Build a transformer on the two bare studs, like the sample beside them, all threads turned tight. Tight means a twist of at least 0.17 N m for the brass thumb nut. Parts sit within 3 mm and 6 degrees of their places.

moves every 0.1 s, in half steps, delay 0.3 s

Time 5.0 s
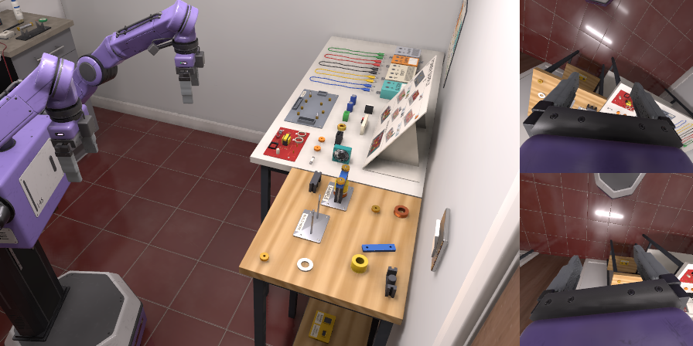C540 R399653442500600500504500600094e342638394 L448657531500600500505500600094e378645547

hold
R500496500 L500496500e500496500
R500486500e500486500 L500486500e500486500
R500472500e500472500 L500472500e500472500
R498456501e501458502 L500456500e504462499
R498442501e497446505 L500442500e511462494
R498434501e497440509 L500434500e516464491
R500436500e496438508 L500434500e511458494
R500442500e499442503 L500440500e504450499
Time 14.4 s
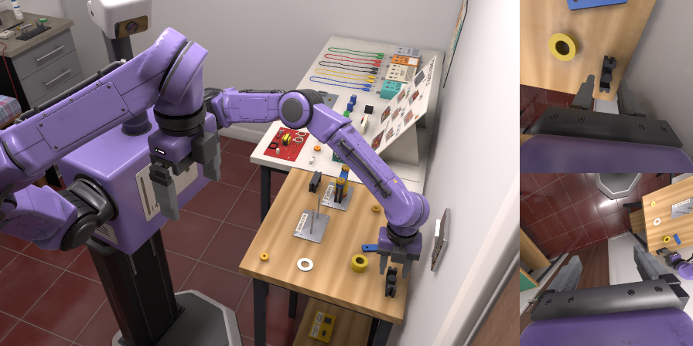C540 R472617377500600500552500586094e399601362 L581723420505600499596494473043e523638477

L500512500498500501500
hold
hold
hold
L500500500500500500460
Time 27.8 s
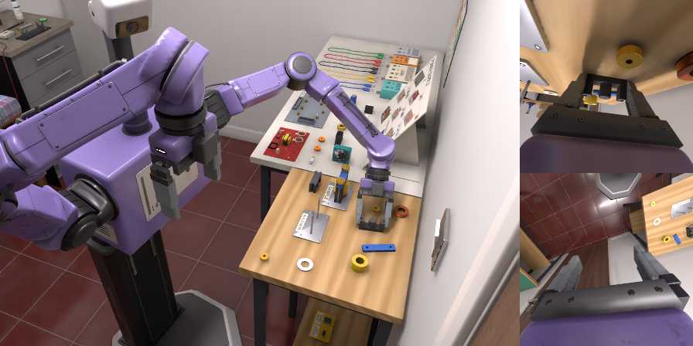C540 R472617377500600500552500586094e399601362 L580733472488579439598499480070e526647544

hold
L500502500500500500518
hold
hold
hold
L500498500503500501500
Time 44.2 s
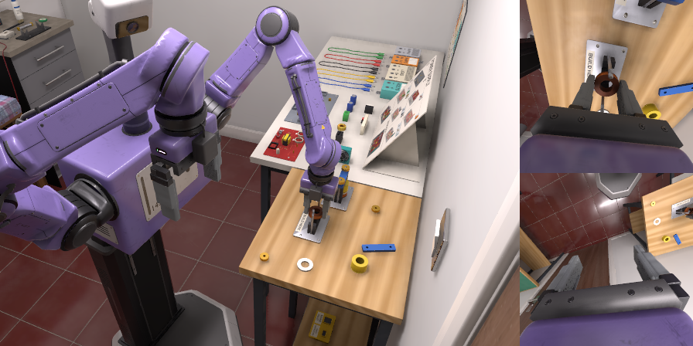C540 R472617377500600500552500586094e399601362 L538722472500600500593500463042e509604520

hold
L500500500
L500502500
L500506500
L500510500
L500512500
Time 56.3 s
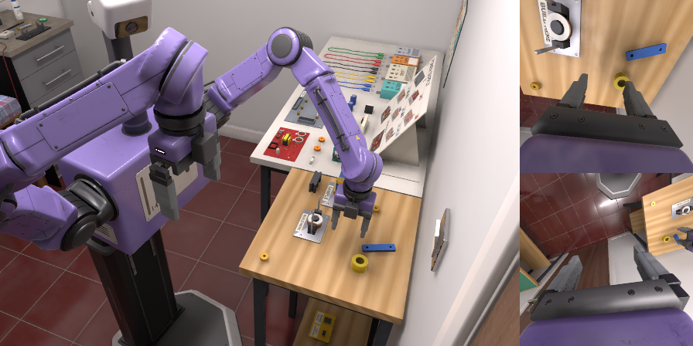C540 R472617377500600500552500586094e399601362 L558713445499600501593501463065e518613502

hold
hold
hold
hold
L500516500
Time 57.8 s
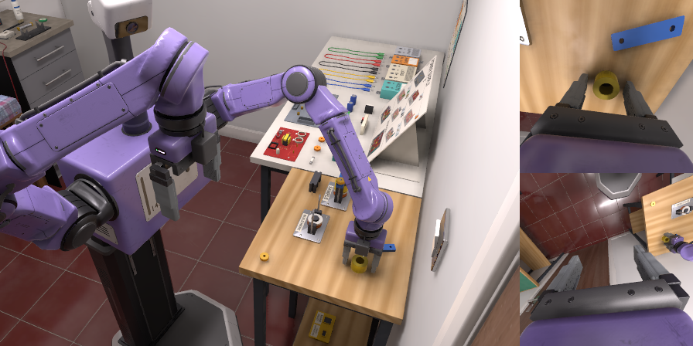C540 R472617377500600500552500586094e399601362 L565734435500600500593500463065e525628490

L500498500500500500460
L500500500500500500460
L500500500500500500490
L498496501500500500490
L497478503500500500490
L496454508
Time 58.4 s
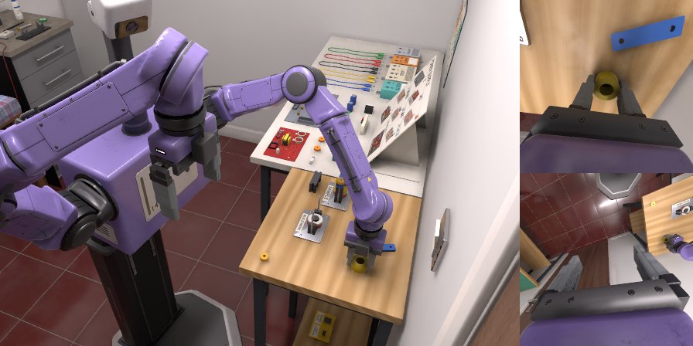C540 R472617377500600500552500586094e399601362 L565734435500600500593500463042e525629490

L492418513
L487390519
L476376531
L466378544
L450398566
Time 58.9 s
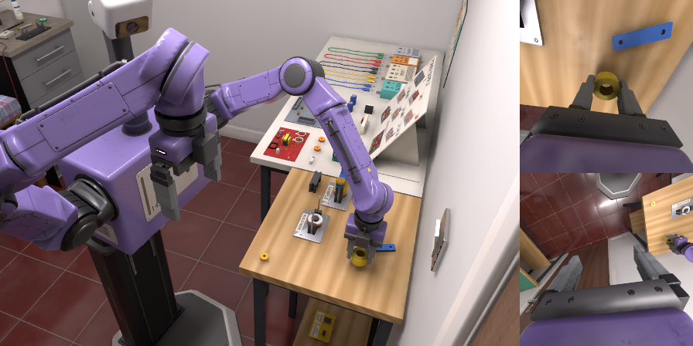C540 R472617377500600500552500586094e399601362 L564725437501600500593499463042e524624493

L439422585
L427452601e447448603
L421476609
L421492607
L429502598
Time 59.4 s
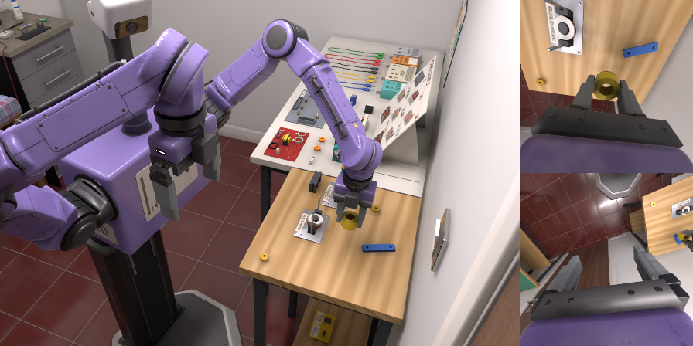C540 R472617377500600500552500586094e399601362 L555703449501600499593499463042e514608507

L445520576
L460540553
L479572528
L491592511
L499592504
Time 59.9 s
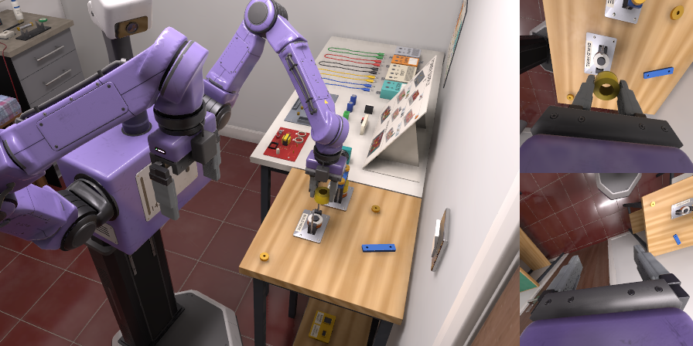C540 R472616377500600500552500586094e399601362 L540703470501600499593499463042e502601528

L500572500e539524471
L500544500
L498522501
L498508501
hold
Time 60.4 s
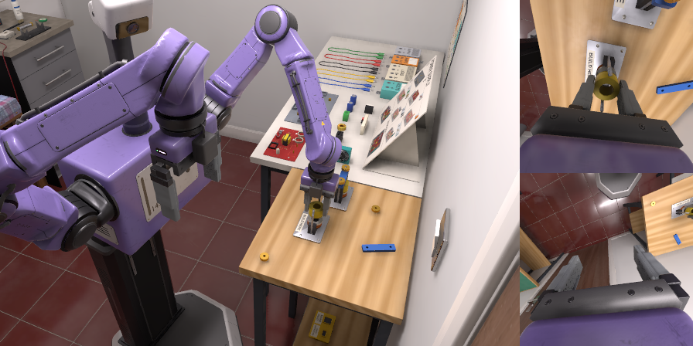C540 R472617377500600500552500586094e399601362 L538720472500600500593500463042e508604523

hold
hold
L500500500
L500502500
L500506500
L500510500
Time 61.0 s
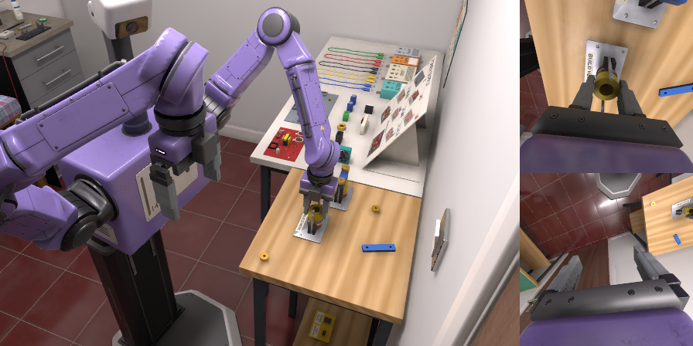C540 R472617377500600500552500586094e399601362 L538722472500600500593500463042e510606522

L500512500
L500512500
L500508500
hold
hold
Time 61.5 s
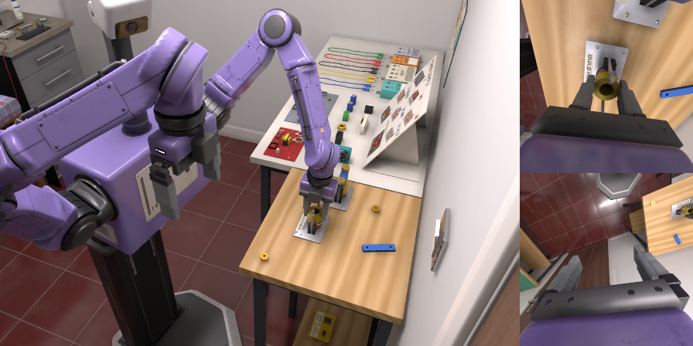C540 R472617377500600500552500586094e399601362 L538724472500600500593500463042e511606521

L500502500500500500511
hold
hold
hold
L500496500
L498478501
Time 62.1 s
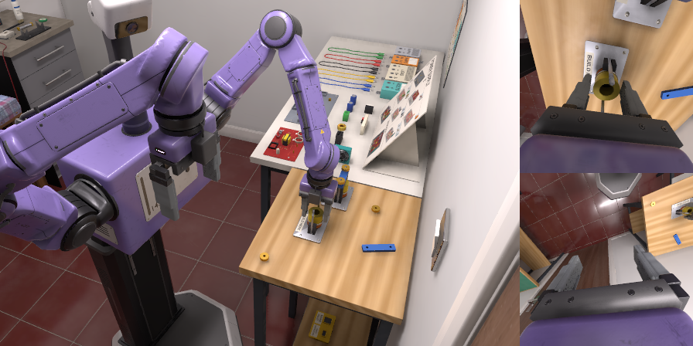C540 R472617377500600500552500586094e399601362 L538725472500600500593500463053e512607521

L499454503
L500426506
L501412516500500500491
L504420539
L504440558501500504500e462502584
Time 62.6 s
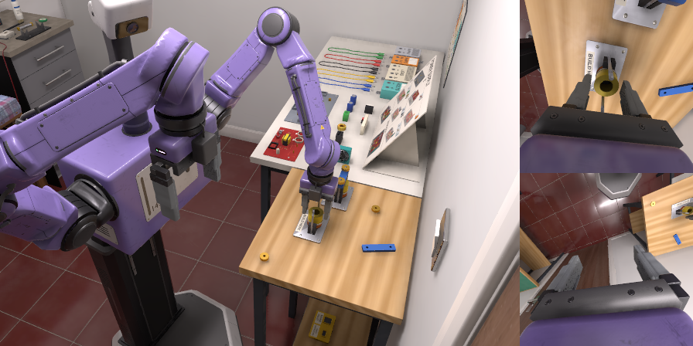C540 R472617377500600500552500586094e399601362 L538720472500600500593499463053e510605522

L498470559502502506500e502562625
L503488549501502504500e536632659
L506502540500500500500e547674655
L513504536e535680623
L508504533501498497500e520666588
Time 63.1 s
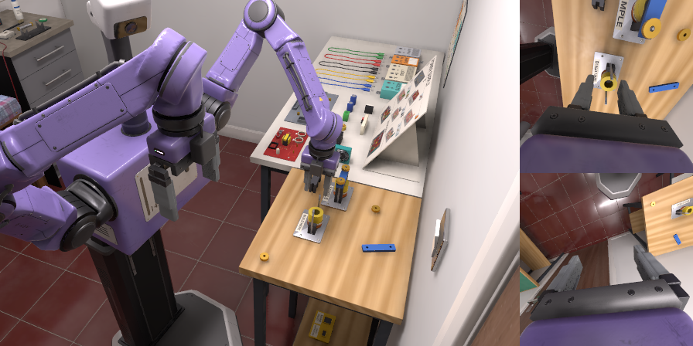C540 R471617377500600500552500586094e399601362 L538707481499600500593501463044e501604539

L506502532e509656562
L504502532e500644546
L505506534e489632533
L507512548e480656523
L509522567e460666519
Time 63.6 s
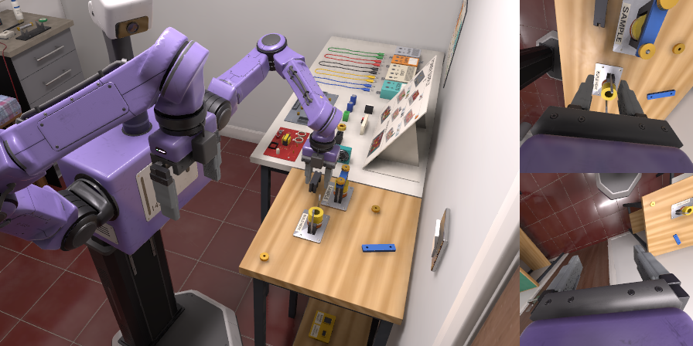C540 R472617377500600500552500586094e399601362 L540707488499600499593500463044e508641565

L512530582e439652519
L513538599e419612524
L512544610e411584522
L509542602e418562518
L507536582e435540512
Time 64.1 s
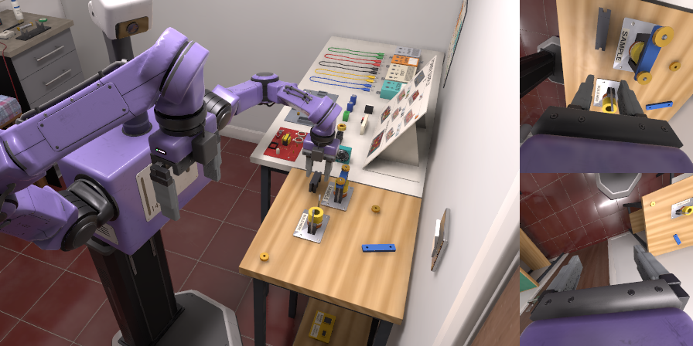C540 R472617377500600500552500586094e399601362 L541710499499600499593500463044e502674571

L505522549e463518508
L502512525e483504505
hold
hold
L500500500
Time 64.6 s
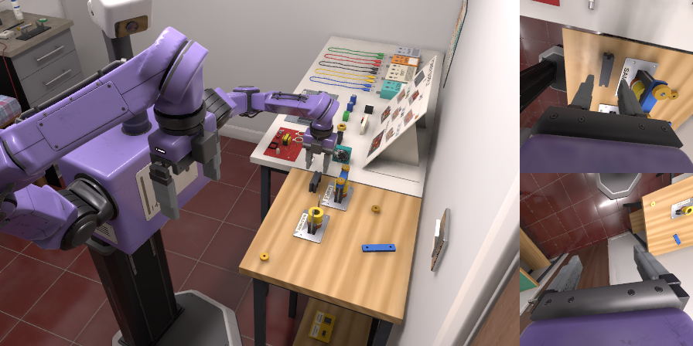C540 R472616377500600500552500586094e399601362 L543718518500600499593500463044e486688574

hold
L500512500
L500526500
L500542500
L500552500500498500500
L500552500e481540485
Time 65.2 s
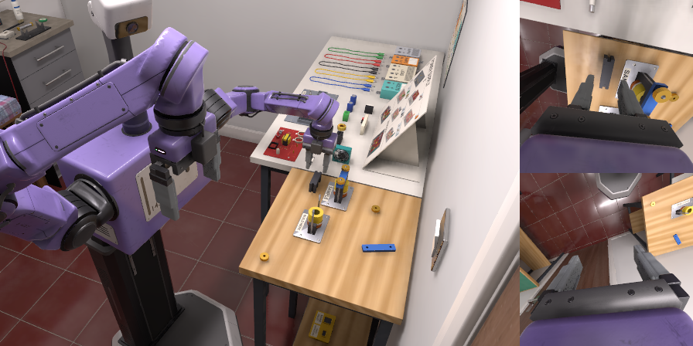C540 R472617377500600500552500586094e399601362 L543718518500600500593500463044e486688574

L498544501
L500528500
L500514500
hold
hold
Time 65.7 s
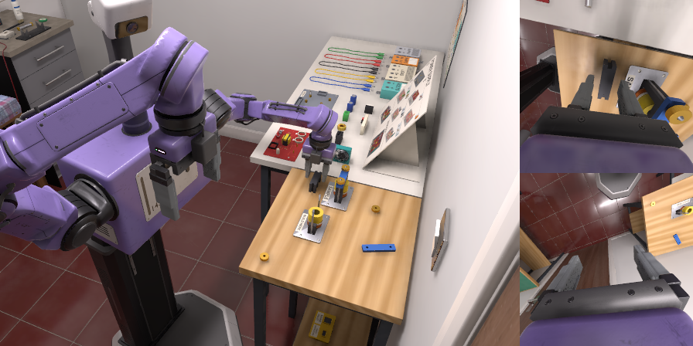C540 R472617377500600500552500586094e399601362 L543728518499600500593501464044e483694572

hold
L500500500499500498460
L500500500499500498460
L499500498500500500467
hold
L499490498
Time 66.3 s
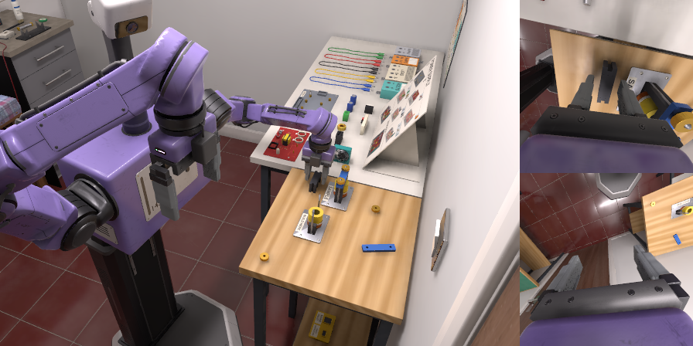C540 R472617377500600500552500586094e399601362 L543730518500600500593500464033e482696571

L498472494
L499442490
L496408482e542434518
L496384474
L495378458
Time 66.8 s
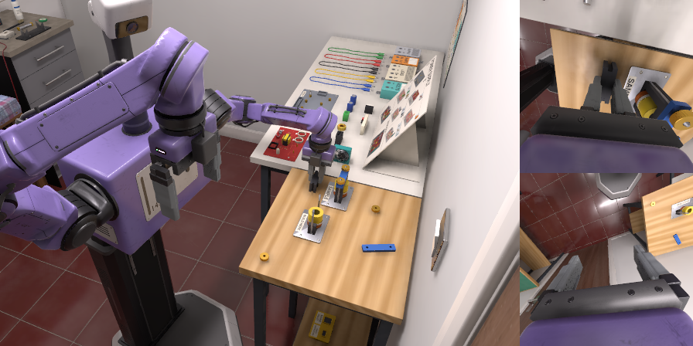C540 R472617377500600500552500586094e399601362 L543729518500600500593500464022e482695572

L493388437
L491412413500500500500
L486438391
L485466375
L485486368
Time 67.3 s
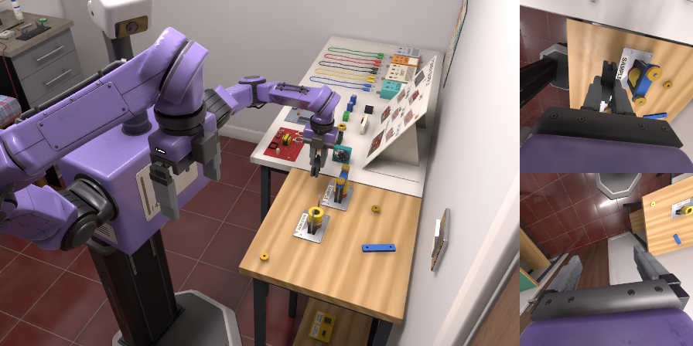C540 R472617377500600500552500586094e399601362 L542709513500600500593500464022e494677575

L485502368
L487512380
L489518405
L494518435
L496516468
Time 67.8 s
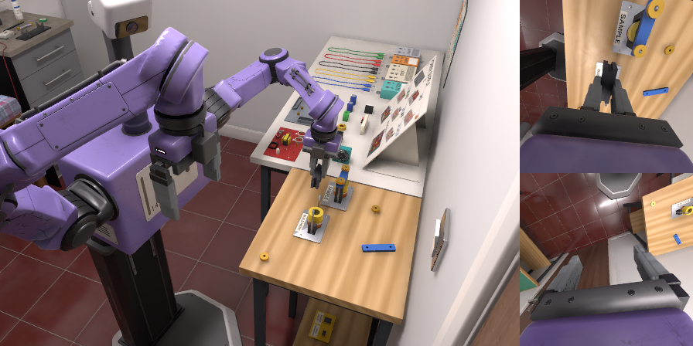C540 R472617377500600500552500586094e399601362 L539699486500600501593501464022e512649564

L501510489
hold
hold
L500500500
hold
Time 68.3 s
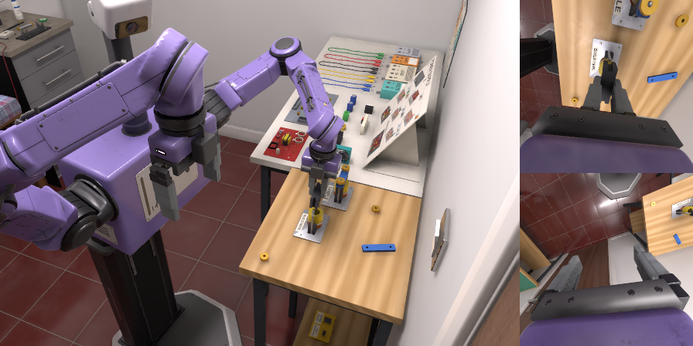C540 R472617377500600500552500586094e399601362 L538703472500600500593500464022e518639553

hold
hold
L500502500
L500504500
L500508500
L498510501
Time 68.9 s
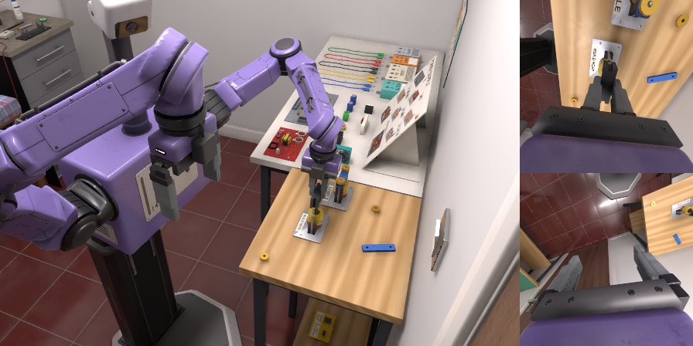C540 R472617377500600500552500586094e399601362 L538703472500600500593500464022e518639553

L498512501
L500512500
L500512500
L500512500
L500512500
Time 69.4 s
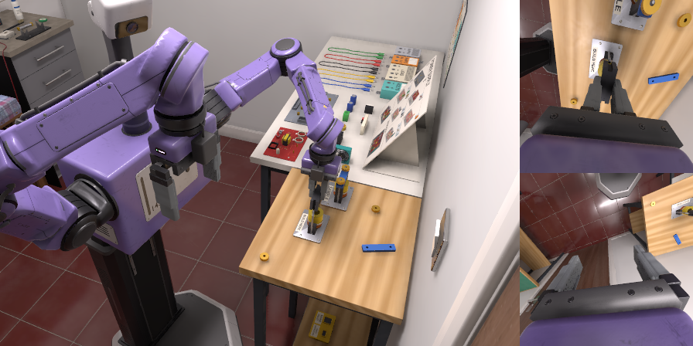C540 R472617377500600500552500586094e399601362 L538705472500600500593500464022e519639553

L500512500
L500512500
L498512501
L498512501
L500512500
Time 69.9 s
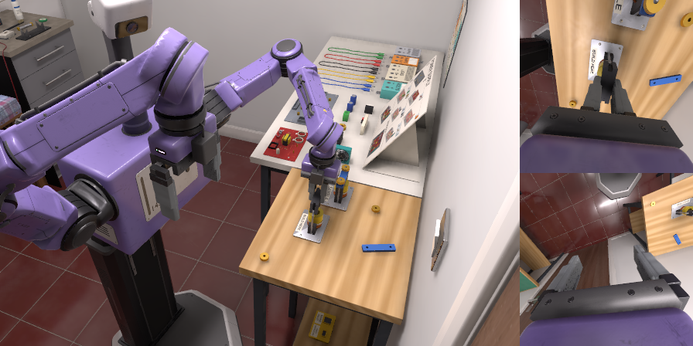C540 R472617377500600500552500586094e399601362 L538708472500600500593500464022e519640553

L500512500
L500512500
L500512500
L500512500
L498512501
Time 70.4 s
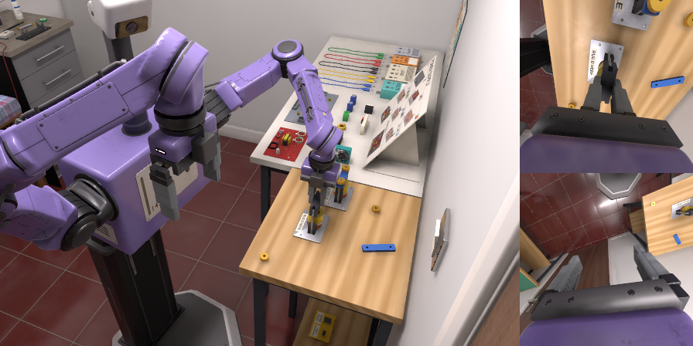C540 R472617377500600500552500586094e399601362 L538711472500600500593500464022e520641553

L498512501
L498512501
L500512500
L499512498
L499512498
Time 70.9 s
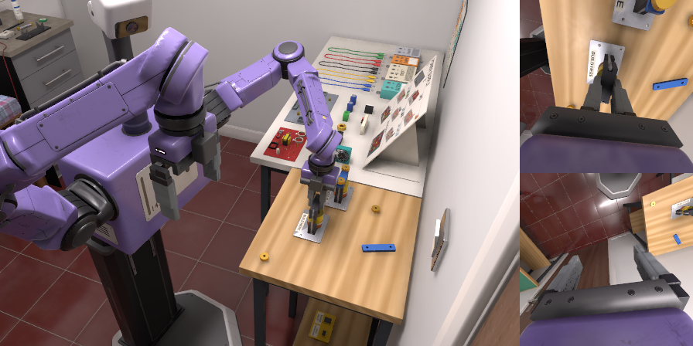C540 R472617377500600500552500586094e399601362 L538714472500600500593500464022e520641552

L500510500
L500510500
L500510500
L500512500
L500512500
